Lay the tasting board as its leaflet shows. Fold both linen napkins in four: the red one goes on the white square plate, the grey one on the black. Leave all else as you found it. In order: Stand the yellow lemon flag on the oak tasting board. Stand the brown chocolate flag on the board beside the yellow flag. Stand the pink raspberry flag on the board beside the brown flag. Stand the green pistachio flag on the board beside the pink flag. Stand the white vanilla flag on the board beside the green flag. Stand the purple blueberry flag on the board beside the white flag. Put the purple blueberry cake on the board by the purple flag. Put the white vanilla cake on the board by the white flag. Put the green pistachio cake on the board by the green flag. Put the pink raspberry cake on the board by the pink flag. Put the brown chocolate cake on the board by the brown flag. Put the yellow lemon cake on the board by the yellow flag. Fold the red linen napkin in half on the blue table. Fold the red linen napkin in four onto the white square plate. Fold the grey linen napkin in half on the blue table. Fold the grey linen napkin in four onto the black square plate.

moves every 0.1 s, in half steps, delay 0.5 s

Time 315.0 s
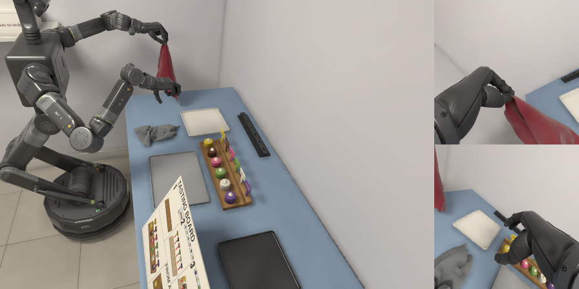C541 R455674527523594525581467549070t515504624i524589625m506589625r490541566l478539559e386683454 L441643608553583519422556471000t513459625i524453625m506449626r489457556l478458551e359638659

R479532552513476483500
R480530549512478485500
R481528547510480486500
R482526543510482486500
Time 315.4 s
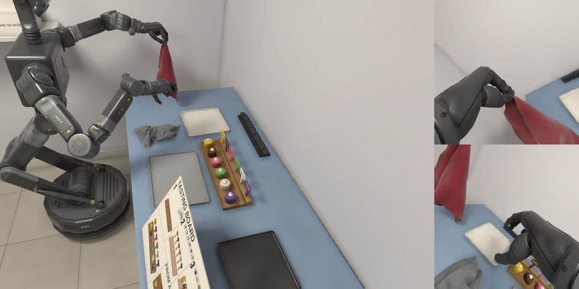C541 R451682539528588538566453559070t515504624i524589625m506589625r490541566l478539559e381692455 L441643608553583519422556471000t513459625i524453625m506449626r489457556l478458551e359638659

R483524541509482488500
R485520533509484490500
R488516530506486491500
R493510519504492495500
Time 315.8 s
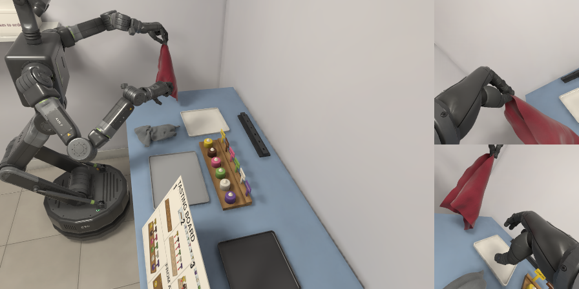C541 R447688550531581551549441564070t515504624i524589625m506589625r490541566l478539559e377699457 L441643608553583519422556471000t513459625i524453625m506449626r489457556l478458551e359638659

R496502507
hold
hold
hold
